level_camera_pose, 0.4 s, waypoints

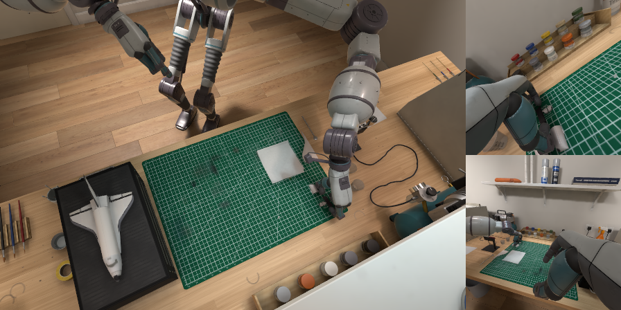R -163 600 577, 51 86 5, 37 -18 -91, 35, tips 21 20 153, 22 96 155, 9 54 93. L 395 903 263, 1 100 -1, -37 1 93, 29, tips 24 -24 133, 25 -92 135, 8 -55 93. Camera 904, 6 90 43, 100 -7 0
R459650394551586505537482409035t500500500i500500500m500500500 L599726316501600499463501593029t500500500i500500500m500500500

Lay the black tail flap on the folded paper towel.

L599726316501600499463501593026t500496500i500502500
